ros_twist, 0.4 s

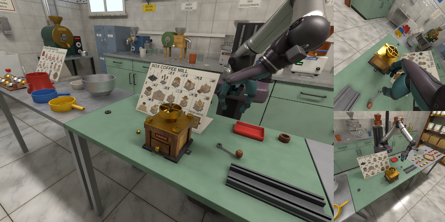R 533 65 226, 0 0 -100, 9 -100 0, 36, tips 15 21 124, 24 73 125, 6 72 125, -10 40 66, -21 39 60. Base. Camera 1017 100 419, -78 -44 -45, -51 86 4

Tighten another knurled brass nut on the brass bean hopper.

twist: {linear: {x: -0.050, y: -0.232, z: -0.043}, angular: {x: -0.01, y: -0.01, z: -0.21}}
gripper: {position: 0.037}
thumb: {thumb_x: 0.000, thumb_y: 0.000, thumb_z: 0.000}
index: {index_x: 0.000, index_y: 0.000, index_z: 0.000}
middle: {middle_x: 0.000, middle_y: 0.000, middle_z: 0.000}
ring: {ring_x: 0.000, ring_y: 0.000, ring_z: 0.000}
little: {little_x: 0.000, little_y: 0.000, little_z: 0.000}
cmd_vel: {linear: {x: 0.000, y: 0.000}, angular: {z: 0.000}}
